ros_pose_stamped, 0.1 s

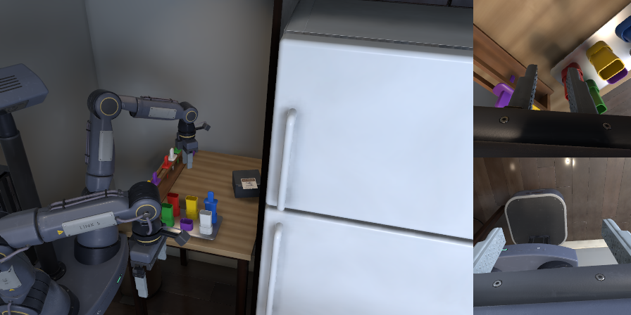R 418 -155 332, 0 0 -100, 0 -100 0, 110. L 279 519 199, -1 -4 -100, 65 -76 3, 32. Base. Camera 743 -785 1114, -17 82 -54, 98 22 3
right_pose: {position: {x: 0.4176, y: -0.1553, z: 0.3315}, orientation: {x: 1.000, y: 0.001, z: -0.001, w: 0.001}}
right_gripper: {position: 0.1100}
left_pose: {position: {x: 0.2788, y: 0.5191, z: 0.1986}, orientation: {x: 0.937, y: 0.349, z: -0.013, w: 0.019}}
left_gripper: {position: 0.0324}
base: {forward: 0.0000, left: 0.0000, turn_left: 0.000}

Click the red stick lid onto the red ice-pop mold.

right_pose: {position: {x: 0.4177, y: -0.1554, z: 0.3315}, orientation: {x: 1.000, y: 0.001, z: 0.000, w: 0.001}}
left_pose: {position: {x: 0.2381, y: 0.5537, z: 0.1957}, orientation: {x: 0.888, y: 0.460, z: -0.015, w: 0.017}}
